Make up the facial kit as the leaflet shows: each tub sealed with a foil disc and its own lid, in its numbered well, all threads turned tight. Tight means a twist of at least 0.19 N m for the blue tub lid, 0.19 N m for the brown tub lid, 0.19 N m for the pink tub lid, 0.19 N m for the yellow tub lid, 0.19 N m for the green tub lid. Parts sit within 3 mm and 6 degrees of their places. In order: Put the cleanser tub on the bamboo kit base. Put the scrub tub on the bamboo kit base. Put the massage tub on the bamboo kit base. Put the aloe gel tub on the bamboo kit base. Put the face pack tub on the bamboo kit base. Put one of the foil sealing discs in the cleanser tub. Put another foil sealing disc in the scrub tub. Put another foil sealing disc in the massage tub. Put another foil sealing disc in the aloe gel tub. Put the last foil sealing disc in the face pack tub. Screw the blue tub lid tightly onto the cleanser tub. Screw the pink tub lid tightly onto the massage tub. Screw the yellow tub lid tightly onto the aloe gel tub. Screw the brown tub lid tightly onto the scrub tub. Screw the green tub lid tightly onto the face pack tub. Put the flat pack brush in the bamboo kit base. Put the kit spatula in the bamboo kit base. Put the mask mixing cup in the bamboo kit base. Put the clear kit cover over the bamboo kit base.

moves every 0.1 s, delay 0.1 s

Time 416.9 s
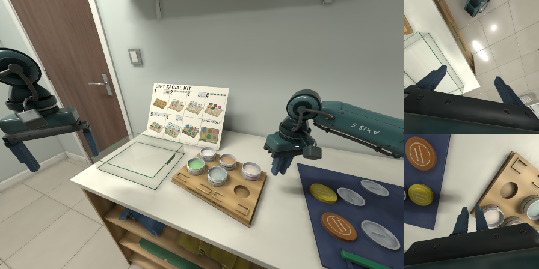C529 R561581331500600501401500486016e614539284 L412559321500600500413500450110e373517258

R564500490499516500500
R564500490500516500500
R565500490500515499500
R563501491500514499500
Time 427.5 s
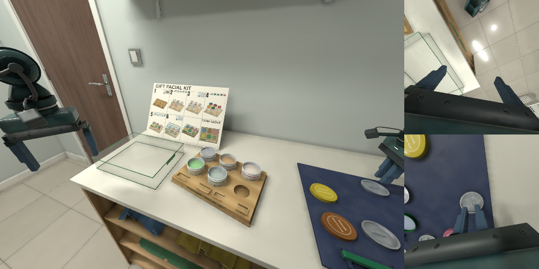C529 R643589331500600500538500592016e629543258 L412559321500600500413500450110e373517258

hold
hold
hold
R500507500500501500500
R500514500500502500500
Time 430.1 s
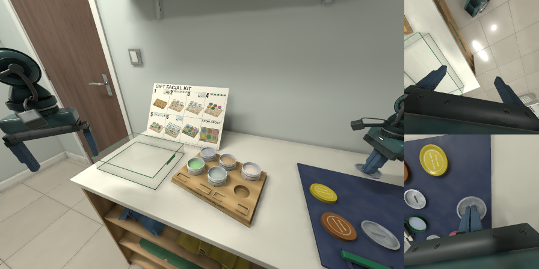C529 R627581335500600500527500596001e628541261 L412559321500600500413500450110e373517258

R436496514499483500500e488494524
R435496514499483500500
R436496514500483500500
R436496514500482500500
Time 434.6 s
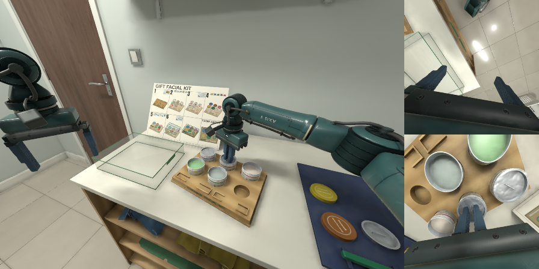C529 R524589357500600500441500581011e579540307 L412559321500600500413500450110e373517258

R512477493500501500500
R528480484500503500500
R544488475500506500500
R553494469500508500500
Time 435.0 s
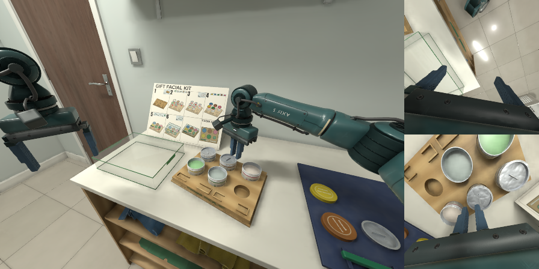C529 R532582353500600500443500582016e585537305 L412559321500600500413500450110e373517258

R557498466500510500500
R559500465500512500500
R560501465499513500500
R559501466499513500500
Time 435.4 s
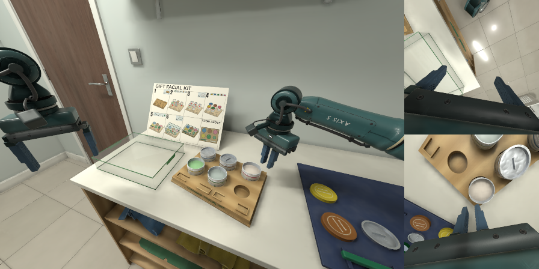C529 R555581339500600501457499590016e607538291 L412559321500600500413500450110e373517258

R559501466499512500500
R559501465499512500500
R559500465499512500500
R559500465500512500500
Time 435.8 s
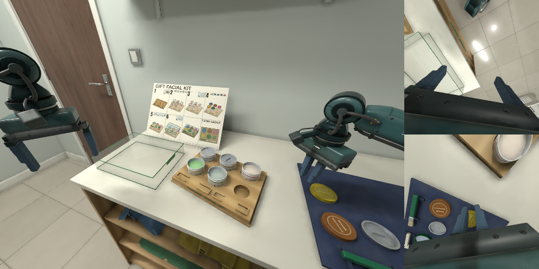C529 R580581324500600500473500596016e624541270 L412559321500600500413500450110e373517258

R558501466500512500500
R559501465499513499500
R558500466499513499500
R558500466499512500500
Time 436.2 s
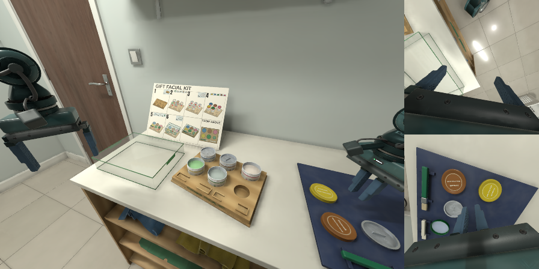C529 R604581310500600500491500600016e632542246 L412559321500600500413500450110e373517258

R558500466500512500500
R559500465500512500500e498505456 Le500500500
R559500465500512500500e496506462
R558501466500512500500e495505468
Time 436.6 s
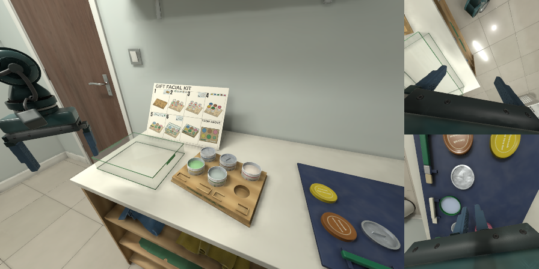C529 R629581296499600500508500600016e633543225 L412559321500600500413500450110e373517258

R558501466499513499500e494504474
R558500466499513499500
R557501467500511500500e496496483
R556503468500510500500e497493487
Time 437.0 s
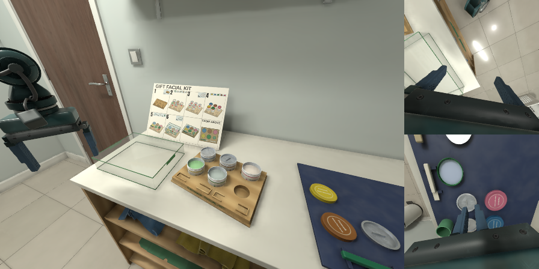C529 R653581281499600500526500596016e631545213 L412559321500600500413500450110e373517258

R549508472500508499500
R538516478500505499500
R524521487
R511520495
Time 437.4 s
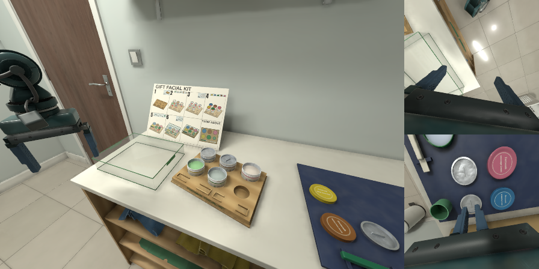C529 R671586270499600500536500593016e630544209 L412560321500600500413500450110e373517258

R503515500
hold
R500501500500501500500
hold
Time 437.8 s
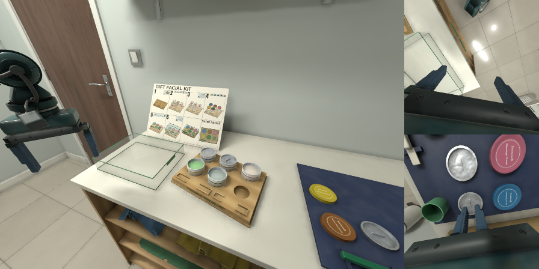C529 R673591269500600500535500594016e630544209 L412559321500600500413500450110e373517258

hold
R499509500500501500500
R498518499500502500500
R498520498
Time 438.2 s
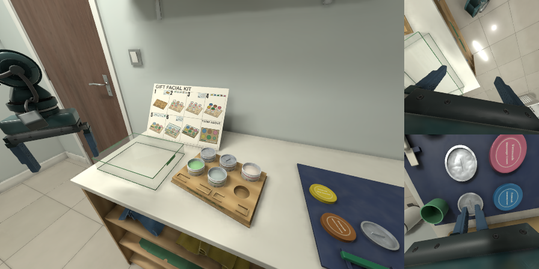C529 R673593269500600500537500593016e630544209 L412559321500600500413500450110e373517258

R499516499500501500500
R499509500
hold
hold
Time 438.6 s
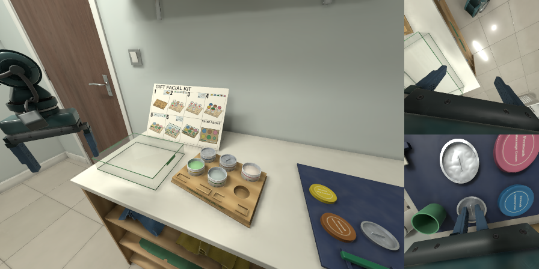C529 R672599269500600500538500592016e629544208 L412559321500600500413500450110e373517258

R501499500500500500484
hold
R500500500
hold
hold
